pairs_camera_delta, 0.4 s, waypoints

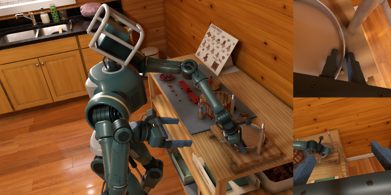R 118 117 901, 95 5 32, 25 52 -82, 110. L 474 248 1290, 57 75 34, -28 56 -78, 20. Base. Camera 1047, -10 -83 -55

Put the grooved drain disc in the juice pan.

R: position x=+0 y=+0 z=+0 | L: position x=+0 y=+0 z=+0 rotation rx=+0.1 ry=+0.1 rz=-0.1 | base forward=+0 left=+0 turn_left=+0.0
